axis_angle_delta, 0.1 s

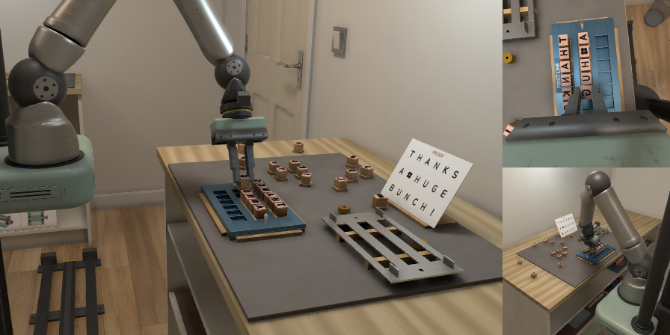R 436 -211 68, 0 -44 -90, -100 0 0, 19. Base. Camera 140 -1156 411, 30 90 -31, 95 -30 3

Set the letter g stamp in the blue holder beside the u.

position: -0.1 0.0 -1.3; rotation: 1.00 0.08 -0.02 0.6; gripper: 0.0
base: 0.0 0.0 0.0
